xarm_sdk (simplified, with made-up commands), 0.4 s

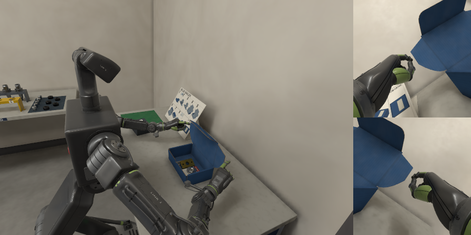R 559 -223 923, 81 29 -51, 48 17 86, 0, tips 33 78 94, 29 110 121, 6 40 64, -10 38 59, -22 38 55. L 576 220 925, 79 -35 -51, -46 21 -86, 0, tips 32 -78 94, 29 -110 121, 6 -40 64, -9 -38 59, -22 -37 54. Base. Camera 9 -707 1569, 42 79 -45, 89 -45 5
right.set_servo_cartesian([559.0, -223.4, 922.6, 120.6, 0.0, 109.5])
right.set_gripper_position(0)
right.move_thumb(33.2, 78.4, 94.0)
right.move_index(28.9, 109.7, 121.5)
right.move_middle(5.5, 40.1, 63.6)
right.move_ring(-10.2, 37.5, 58.8)
right.move_little(-22.2, 37.9, 54.5)
left.set_servo_cartesian([576.0, 220.3, 924.9, -120.4, 0.4, -114.2])
left.set_gripper_position(0)
left.move_thumb(32.3, -78.0, 94.4)
left.move_index(28.6, -109.8, 121.3)
left.move_middle(5.7, -39.9, 64.0)
left.move_ring(-9.5, -38.0, 58.5)
left.move_little(-22.0, -37.1, 54.5)
base.move(0.0, 0.0, 0.0)

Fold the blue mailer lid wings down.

right.set_servo_cartesian([559.3, -205.7, 922.1, 120.6, 0.0, 109.5])
right.move_thumb(33.1, 78.1, 94.7)
right.move_index(28.9, 109.0, 121.5)
right.move_middle(5.6, 39.7, 64.1)
right.move_ring(-10.4, 37.6, 59.0)
right.move_little(-22.0, 38.0, 54.5)
left.set_servo_cartesian([560.1, 206.2, 925.6, -120.4, 0.4, -113.7])
left.move_thumb(32.3, -78.0, 94.5)
left.move_index(28.7, -110.2, 120.9)
left.move_middle(5.8, -39.8, 64.0)
left.move_ring(-9.5, -38.1, 58.4)
left.move_little(-22.2, -36.9, 54.6)
base.move(0.0, 0.2, 0.0)
